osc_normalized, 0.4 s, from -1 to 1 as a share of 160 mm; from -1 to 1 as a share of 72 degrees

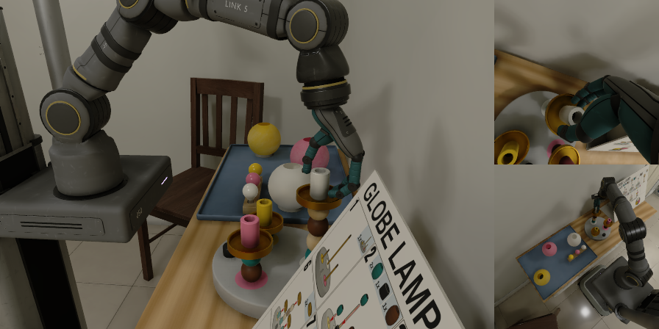R 527 -153 184, -38 21 -90, 78 -44 -44, 40, tips 13 13 104, 18 65 105, 3 66 105. Base. Camera 479 -659 410, -12 92 -38, 99 12 -3

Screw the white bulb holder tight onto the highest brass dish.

[-0.009, 0.009, 0.000, -0.004, 0.001, 0.678, 0.01, 0.000, 0.000, 0.000, 0.000, 0.000, 0.000, 0.000, 0.000, 0.000, 0.000, 0.000, 0.000]
